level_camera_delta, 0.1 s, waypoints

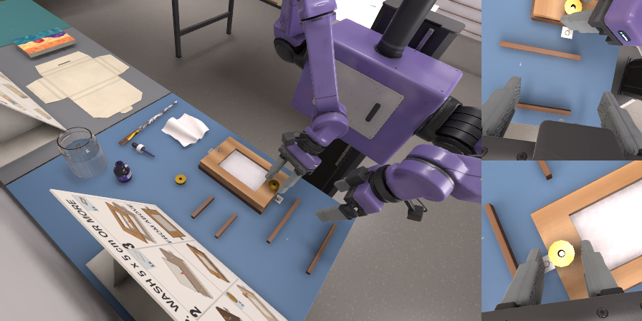R 172 559 381, -44 84 -31, -58 1 82, 44. L 277 482 289, -32 91 25, 61 0 79, 94. Base. Camera 1395, 10 78 62, 99 -13 0

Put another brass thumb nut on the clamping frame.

R500496500501500500500 L500500501 B500500500
